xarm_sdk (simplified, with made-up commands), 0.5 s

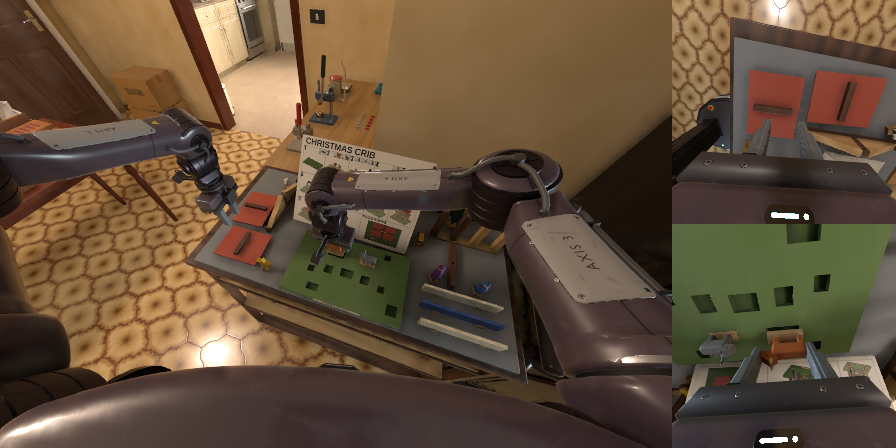R 499 34 89, 25 -7 -97, 25 97 0, 61. L 544 361 143, 0 -1 -100, 99 -17 0, 36. Base. Head 4 52. Camera 132 8 674, 61 4 -79, 7 -100 0
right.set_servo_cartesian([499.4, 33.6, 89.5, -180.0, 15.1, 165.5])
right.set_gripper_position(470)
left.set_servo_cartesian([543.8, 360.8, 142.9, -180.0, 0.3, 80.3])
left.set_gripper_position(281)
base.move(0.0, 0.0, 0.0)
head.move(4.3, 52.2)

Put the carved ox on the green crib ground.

right.set_servo_cartesian([499.0, 31.4, 85.6, -180.0, 15.1, 165.5])
right.set_gripper_position(395)
left.set_servo_cartesian([543.9, 360.5, 143.0, -180.0, 0.2, 80.3])
